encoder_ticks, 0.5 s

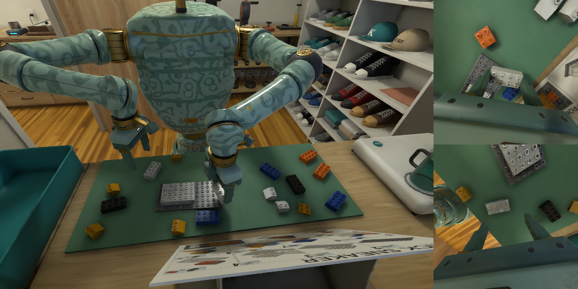R joints 107 43 -104 122 -118 94 -21, 412 -160 937, 1 1 -100, 94 -33 1, 77. L joints 101 18 -104 81 122 -93 18, 542 78 908, 0 0 -100, 95 32 0, 62. Torso joints 292. Base. Camera 880 20 1366, -75 9 -65, 12 99 0
3267,2534,862,3435,700,3121,1812,77,3203,2256,867,2966,3437,995,2252,62,292,0,0,2048

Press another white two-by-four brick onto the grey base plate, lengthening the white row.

3265,2542,859,3444,699,3125,1825,77,3182,2188,893,2983,3419,973,2139,52,292,0,0,2048
